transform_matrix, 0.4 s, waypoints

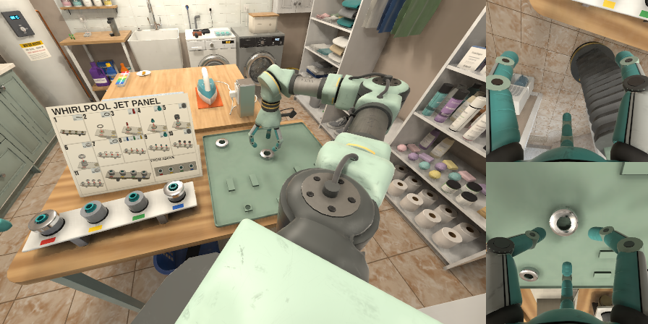R 284 -615 83, 0 0 -100, -24 97 0, 71, tips 0 -43 146, 38 21 146, -37 22 146. L 483 87 262, 0 0 -100, 0 -100 0, 142, tips 0 82 147, 71 -41 147, -71 -41 147. Base. Head -59 45. Camera 66 -73 557, 36 -61 -71, -86 -51 0
right matrix: -0.971 -0.239 0.002 0.284 -0.239 0.971 0.004 -0.615 -0.003 0.004 -1.000 0.083; gripper: 0.071; thumb: 0.000 -0.043 0.146; index: 0.038 0.021 0.146; middle: -0.037 0.022 0.146
left matrix: 1.000 0.001 -0.002 0.483 0.001 -1.000 0.001 0.087 -0.002 -0.001 -1.000 0.262; gripper: 0.142; thumb: 0.000 0.082 0.147; index: 0.071 -0.041 0.147; middle: -0.071 -0.041 0.147
base: 0.000 0.000 0.000
head: -1.034 0.785

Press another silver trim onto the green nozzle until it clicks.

right matrix: -0.971 -0.238 0.003 0.278 -0.238 0.971 -0.002 -0.629 -0.002 -0.002 -1.000 0.078; index: 0.039 0.022 0.146; middle: -0.038 0.022 0.146
left matrix: 1.000 0.001 -0.002 0.483 0.001 -1.000 0.000 0.088 -0.002 0.000 -1.000 0.261
